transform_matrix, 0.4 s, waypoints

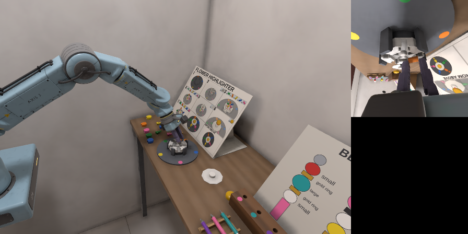R 739 -24 58, 31 -43 -85, 81 59 0, 17. Base. Camera 403 -667 596, 38 77 -51, 90 -43 3
matrix: -0.496 0.811 0.312 0.739 0.689 0.586 -0.427 -0.024 -0.528 0.003 -0.849 0.058; gripper: 0.017
base: 0.000 0.000 0.000

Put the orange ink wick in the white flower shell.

matrix: -0.495 0.810 0.312 0.740 0.689 0.586 -0.426 -0.024 -0.529 0.004 -0.849 0.048; gripper: 0.015
